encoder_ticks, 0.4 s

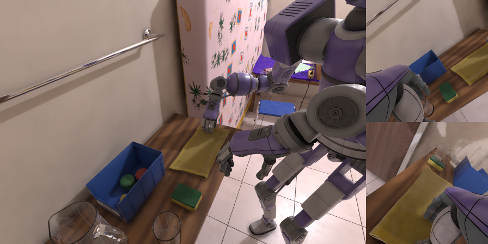R joints -5 27 28 117 67 -76 -57, 297 -326 39, 1 0 -100, 70 72 1, 44, tips 15 17 125, 21 76 125, 4 76 125, -12 77 122. L joints 108 64 -82 132 -106 60 -152, 419 117 282, 1 -1 -100, -71 70 -1, 51, tips 15 -14 124, 21 -80 126, 4 -80 126, -13 -80 122. Torso joints 453. Camera 610 345 622, -19 -79 -59, -96 28 -7
1991,2359,2361,3375,2806,1178,1401,44,15,17,125,21,76,125,4,76,125,-12,77,122,3280,2771,1114,3555,837,2729,318,51,15,-14,124,21,-80,126,4,-80,126,-13,-80,122,453

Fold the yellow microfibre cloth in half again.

2004,2354,2330,3330,2795,1203,1366,44,15,17,124,21,77,125,4,77,124,-12,77,122,3280,2770,1114,3554,837,2730,318,51,15,-14,124,21,-79,126,4,-80,125,-13,-80,122,453
